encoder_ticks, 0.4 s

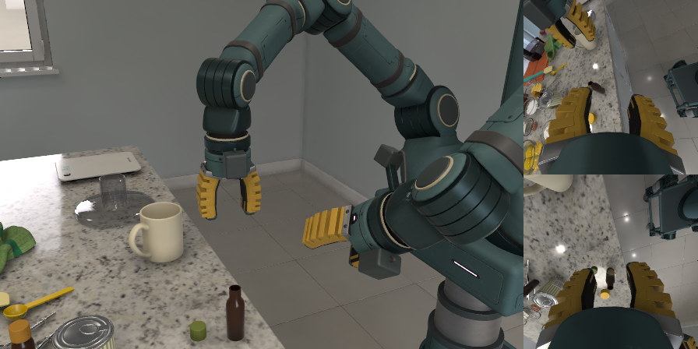R joints -10 45 16 81 -33 67 -44, 600 -20 171, -1 0 -100, -99 13 1, 43. L joints 16 23 2 109 41 54 21, 527 177 189, 16 -77 -62, -85 21 -48, 50. Torso joints 151. Camera 851 638 500, -40 -84 -36, -91 42 1
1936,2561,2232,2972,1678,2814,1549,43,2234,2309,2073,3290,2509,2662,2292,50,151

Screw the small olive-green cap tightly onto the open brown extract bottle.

1933,2683,2258,2851,1631,2822,1365,42,2303,2356,2116,3360,2721,2594,2201,49,151
